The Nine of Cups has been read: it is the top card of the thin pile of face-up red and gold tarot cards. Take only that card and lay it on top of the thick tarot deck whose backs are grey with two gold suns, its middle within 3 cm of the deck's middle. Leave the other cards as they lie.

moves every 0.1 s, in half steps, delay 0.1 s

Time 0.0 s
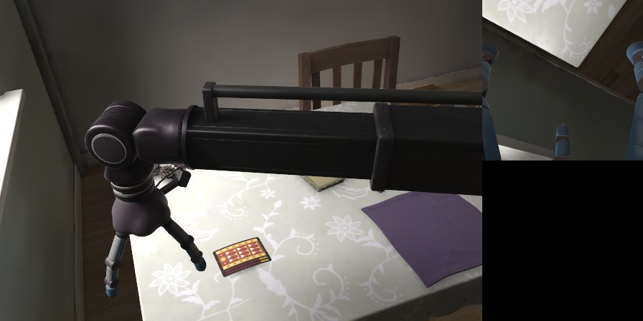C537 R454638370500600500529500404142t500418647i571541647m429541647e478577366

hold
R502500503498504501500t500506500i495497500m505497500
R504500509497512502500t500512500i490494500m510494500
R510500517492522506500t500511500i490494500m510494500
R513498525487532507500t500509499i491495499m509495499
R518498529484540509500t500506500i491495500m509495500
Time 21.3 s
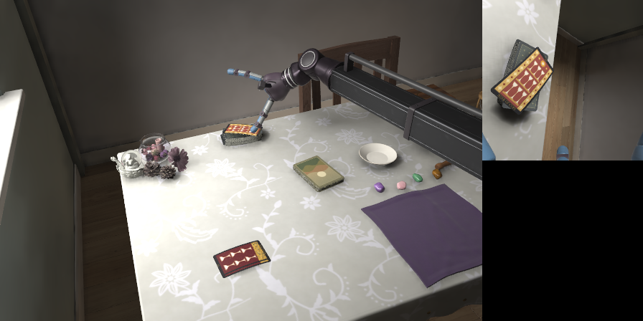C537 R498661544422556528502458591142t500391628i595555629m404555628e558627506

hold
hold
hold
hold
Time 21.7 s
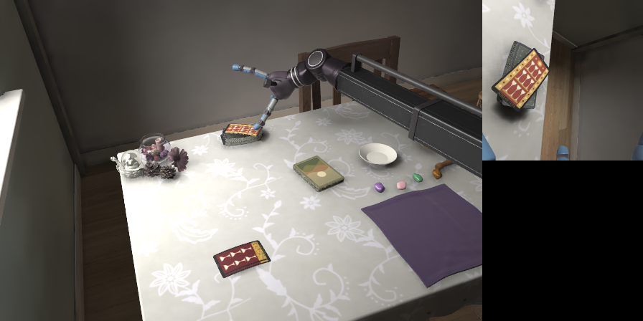C537 R500659543420553528504457590142t500391628i595555629m404555628e562627504

hold
hold
hold
hold
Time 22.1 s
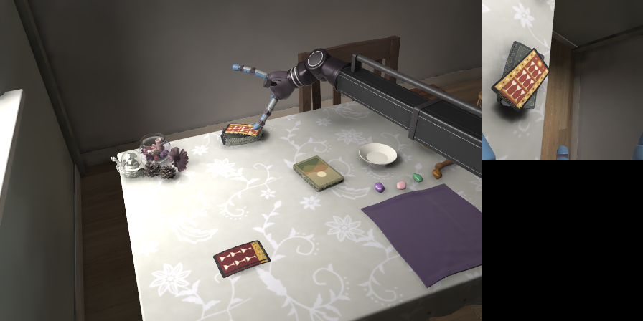C537 R500659543420553528504458590142t500391628i595555629m404555628e562627504

hold
hold
hold
hold
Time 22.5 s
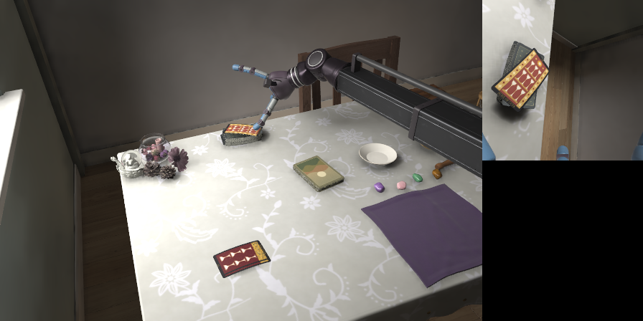C537 R500659543420553528504458590142t500391628i595555629m404555628e562627504

done
